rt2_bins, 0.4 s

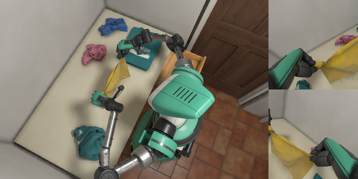R 469 -169 1136, 10 25 -96, 95 27 17, 0, tips 13 43 124, 21 50 126, 2 47 125, -13 47 121, -27 49 109. L 463 105 1087, 18 -18 -97, -98 -3 -18, 0, tips 16 -42 124, 22 -52 126, 5 -47 126, -13 -47 121, -28 -49 109. Base. Camera 136 351 2187, 15 -32 -93, -89 -45 2

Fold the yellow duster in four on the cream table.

0 154 128 101 120 134 127 255 128 128 128 128 128 128 128 128 128 128 128 128 128 128 128 154 128 104 132 137 135 254 128 128 128 128 128 128 128 128 128 128 128 128 128 128 128 128 128 128
